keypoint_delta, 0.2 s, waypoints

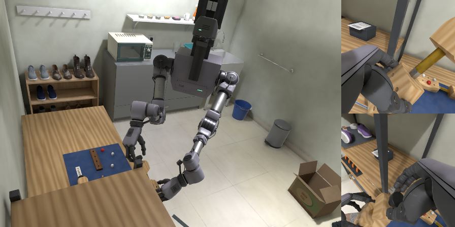R -7 784 811, 43 88 -21, -56 7 -83, 43, tips 15 18 125, 23 75 125, 5 77 125, -11 40 63, -27 39 55. L 83 947 770, -69 65 33, 44 0 90, 72, tips 13 -6 124, 25 -92 128, 5 -93 126, -15 -91 121, -31 -61 109. Base. Camera 1200, 10 54 84, 98 -18 0

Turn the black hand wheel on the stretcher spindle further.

R500500499478511504522488495t500501499i500500500m500498500r500500502l500499504 L500498499493500487506500513t504464494i499512502m500513500r500503500l499499501 B500500500
